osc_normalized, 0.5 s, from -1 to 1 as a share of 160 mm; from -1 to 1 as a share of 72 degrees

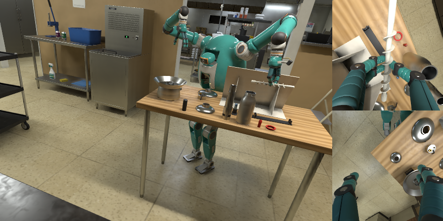R 356 -106 1176, 0 1 -100, 0 100 1, 126, tips 0 -75 146, 12 74 147, -12 74 147. L 234 628 1075, -3 14 -99, 99 13 -2, 6, tips 0 11 146, 12 -12 147, -12 -13 146. Base. Camera 1361 1251 1336, -52 -75 -40, -84 53 10

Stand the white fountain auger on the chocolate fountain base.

[0.000, 0.000, 0.000, 0.000, 0.000, 0.000, -1.00, 0.000, 0.000, 0.000, 0.000, 0.000, 0.000, 0.000, 0.000, 0.000, 0.123, -0.024, 0.336, 0.048, -0.069, -0.461, 1.00, 0.000, 0.000, 0.000, 0.000, 0.000, 0.000, 0.000, 0.000, 0.000, 0.000, 0.000, 0.000]
